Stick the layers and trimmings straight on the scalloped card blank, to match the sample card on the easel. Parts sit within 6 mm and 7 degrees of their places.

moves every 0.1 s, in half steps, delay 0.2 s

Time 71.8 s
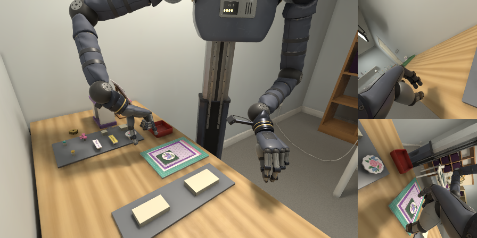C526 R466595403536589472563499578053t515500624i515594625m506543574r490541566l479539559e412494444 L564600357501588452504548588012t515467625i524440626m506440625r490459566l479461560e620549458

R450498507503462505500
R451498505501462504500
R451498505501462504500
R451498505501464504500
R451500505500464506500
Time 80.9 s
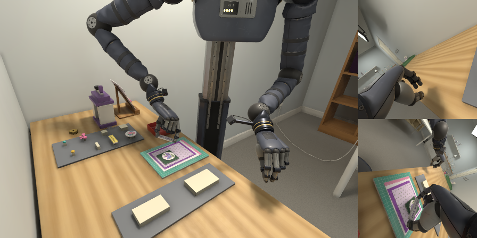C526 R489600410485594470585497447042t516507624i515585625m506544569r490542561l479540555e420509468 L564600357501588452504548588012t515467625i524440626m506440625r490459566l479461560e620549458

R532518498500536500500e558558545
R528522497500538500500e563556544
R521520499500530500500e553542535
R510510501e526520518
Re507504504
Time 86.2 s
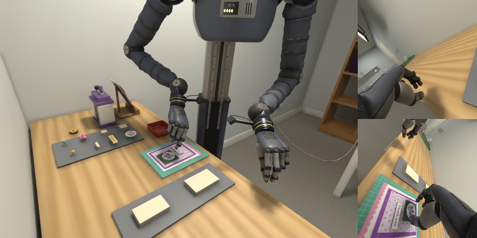C526 R493601403471594482525489404031t515515625i515579626m506544574r490540566l478539559e446528486 L564600357501588452504548588012t515467625i524440626m506440625r490459566l479461560e620549458

R456490511496538499500
R456490509498538499500
R456490509498538499500
R454492508498538499500
R452494508499538498500
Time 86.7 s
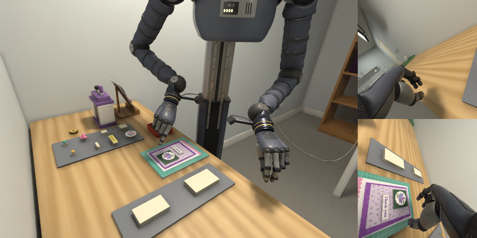C526 R481598406467594491489487401035t515513625i515581626m506544574r490540566l478540559e452527495 L564600357501588452504548588012t515467625i524440626m506440625r490459566l479461560e620549458

R454494510497538497500e517502513
R456494511496538499500
R454494508498536499500
R454494508499536498500
R454494508499538498500
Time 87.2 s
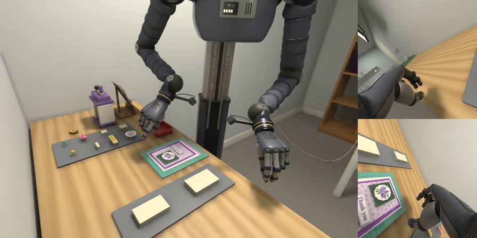C526 R468596409468595500456485412035t515513625i515581626m506544574r490540566l478540559e458528498 L564599357501588452504548588012t515467625i524440626m506440625r490459566l479461560e620550458

R454494510498538499500
R454496510498538499500
R454496510496538499500e518512495
R452496508496538499500e517512492
R452496508499536498500
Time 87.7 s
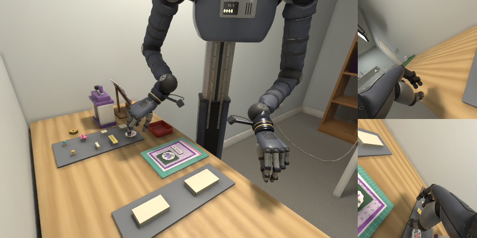C526 R456595412471595509427484433035t515513625i515581626m506544574r490540566l478540559e464530499 L564600357501588452504548588012t515467625i524440626m506440625r490459566l479461560e620550458

R452498510499536498500
R454498510499538498500
R454498510498538499500
R454498510498538499500
R452498510498538499500e508520477
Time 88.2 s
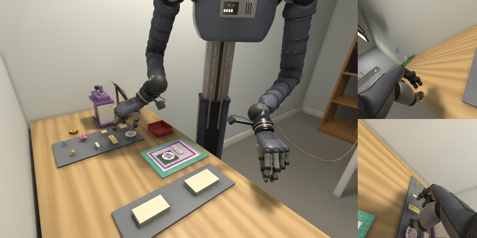C526 R443594415478596516408485462035t515513625i515581626m506544574r490540566l478540559e470535496 L564600357501588452504548588012t515467625i524440626m506440625r490459566l479461560e620549458

R452498510499538498500
R450498509499536498500
R452500510497538497500
R454500510496538499500
R454500510498538499500
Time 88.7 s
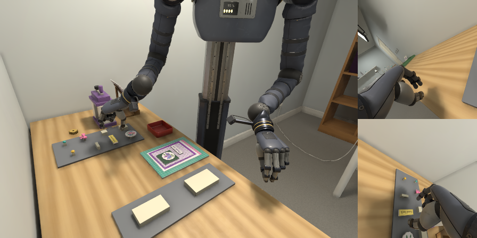C526 R430594418487597520401487497035t515513625i515581626m506544574r490540566l478540559e472540489 L564599357501588452504548588012t515467625i524440626m506440625r490459566l479461560e620550458

R452500510498538499500
R452502510499536498500e490514462
R451504512499536498500e486512461
R451504512499538498500e489512458
R453504512499538498500e489510456
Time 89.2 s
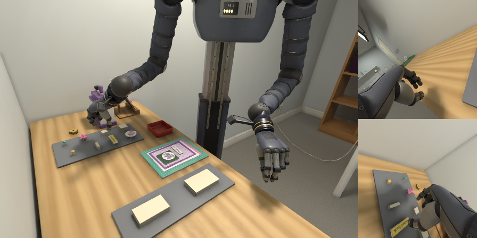C526 R418595421496598521406489532035t515513625i515581626m506544574r490540566l478540559e471544479 L564600357501588452504548588012t515467625i524440626m506440625r490459566l479461560e620550458

R454504510498538499500
R452506510498538499500
R452508510499536498500
R454510510497536497500
R458516511496538499500
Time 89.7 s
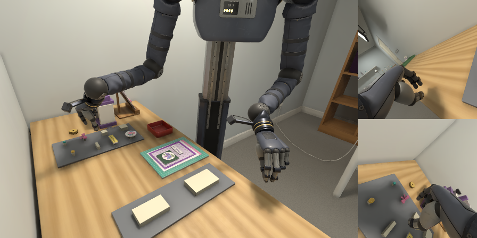C526 R405596424505598519422492563035t515513625i515581626m506544574r490540566l478540559e467547466 L564600357501588452504548588012t515467625i524440626m506440625r490459566l479461560e620549458

R459524512498538499500
R471520509500528500500
R487510503500514500500
hold
hold
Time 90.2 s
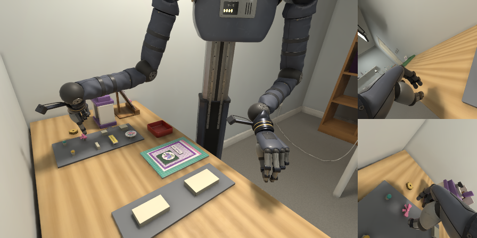C526 R397601426511598515442494582035t515513625i515581626m506544574r490540566l478540559e463546456 L564600357501588452504548588012t515467625i524440626m506440625r490459566l479461560e620549458

hold
hold
R502512501498498499500
R504524501498496499500
R503528503
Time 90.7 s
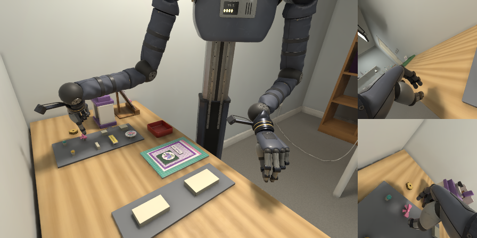C526 R397602426511598514442495581035t515513625i515581626m506544574r490540566l478540559e463547456 L564600357501588452504548588012t515467625i524440626m506440625r490459566l479461560e620549458

R501528502498498499500
R502526501
R502524501
R501514498
hold
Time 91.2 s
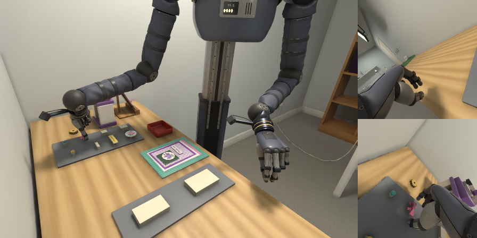C526 R398609426511598513441496580035t515513625i515581626m506544574r490540566l478540559e464547455 L564600357501588452504548588012t515467625i524440626m506440625r490459566l479461560e620549458

hold
hold
Rt500505500i500492500
Ri500490500
Rt500505500i500495500
Rt500505500i500496500
